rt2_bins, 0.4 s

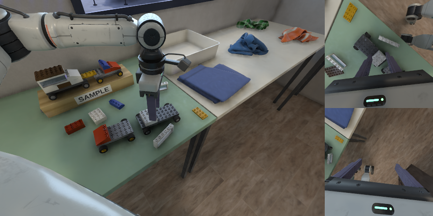R 510 -290 308, 0 0 -100, -4 -100 0, 128. L 444 195 90, -1 1 -100, -96 -26 1, 51. Base. Head 24 47. Camera 143 32 463, 63 28 -73, 40 -92 0

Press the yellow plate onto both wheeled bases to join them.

0 128 128 128 128 128 128 0 185 66 117 128 128 41 152 128 128 128 128 128
